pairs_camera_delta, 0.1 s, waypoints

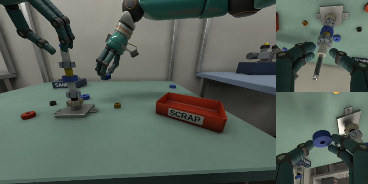R -126 -73 387, -47 84 28, -22 19 -96, 30, tips 0 -24 145, 12 26 147, -12 19 146. L -206 -117 253, 23 70 68, -97 14 18, 29, tips 0 24 145, 12 -23 147, -12 -23 147. Base. Head -19 18. Camera 163, 0 -95 -30

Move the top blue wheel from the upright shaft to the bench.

R: position x=+0 y=+64 z=+31 rotation rx=+0.1 ry=+0.1 rz=+0.0 grip=-15 thumb thumb_x=+0 thumb_y=+6 thumb_z=-2 index index_x=+0 index_y=-8 index_z=-2 middle middle_x=+0 middle_y=-1 middle_z=+0 | L: position x=+4 y=+2 z=+20 rotation rx=+0.3 ry=+0.1 rz=+0.0 grip=-1 thumb thumb_x=+0 thumb_y=-1 thumb_z=+0 index index_x=+0 index_y=+1 index_z=+0 middle middle_x=+0 middle_y=+0 middle_z=+0 | base forward=+0 left=+0 turn_left=+0.0 | head pan=+0.2 tilt=+0.0
